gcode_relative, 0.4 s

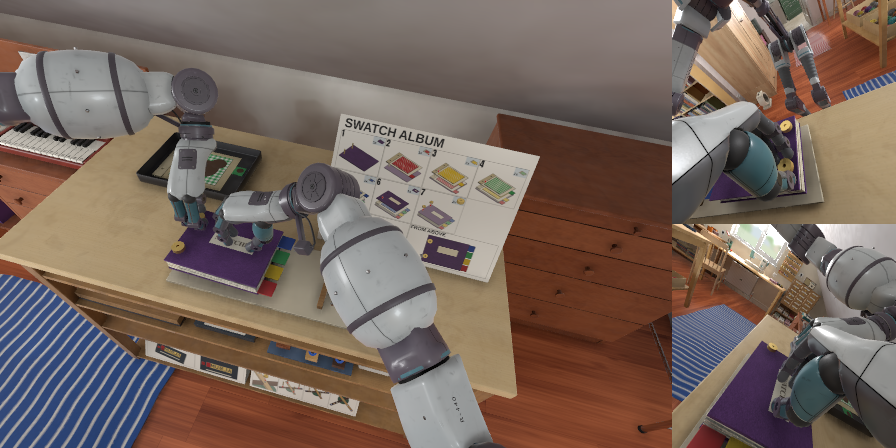R 696 1 99, -4 28 -96, -13 95 28, 25, tips 22 36 153, 30 81 154, 6 81 154. L 723 126 93, 0 -1 -100, 91 41 0, 17, tips 22 -39 153, 34 -77 154, 9 -76 153. Base. Camera 369 -301 672, 61 19 -77, 37 -92 7

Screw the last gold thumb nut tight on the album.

T1 G91 G1 X0.0 Y0.0 Z0.0 A0.0 B0.0 C0.0 S30.4
T1 M100 (thumb) -0.9 0.4 0.0
T2 G91 G1 X-0.2 Y-0.3 Z-0.6 A-0.3 B-0.2 C37.5 S21.3
T2 M100 (thumb) -0.8 4.7 0.8
T2 M100 (index) 0.3 -2.1 0.2
T2 M100 (middle) 0.0 -3.3 0.0
